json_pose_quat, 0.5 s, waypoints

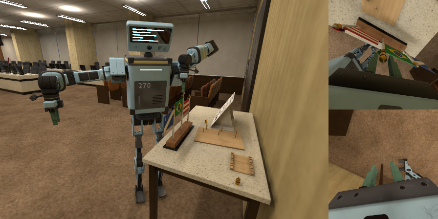R 356 -599 239, 0 0 -100, -100 -4 0, 38. L 296 184 363, 0 1 -100, 86 -51 0, 29. Base. Camera 1283 -308 568, -90 32 -31, 33 94 2
{"right": {"position": [0.356, -0.599, 0.239], "rotation": [0.001, -0.720, 0.694, -0.002], "gripper": 0.038}, "left": {"position": [0.296, 0.184, 0.363], "rotation": [0.002, -0.868, -0.497, -0.003], "gripper": 0.029}, "base": [0.000, 0.000, 0.000]}

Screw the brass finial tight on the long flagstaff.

{"right": {"position": [0.357, -0.599, 0.239], "rotation": [0.001, -0.720, 0.694, -0.001]}, "left": {"position": [0.295, 0.185, 0.362], "rotation": [0.001, -0.747, -0.665, -0.003], "gripper": 0.023}}
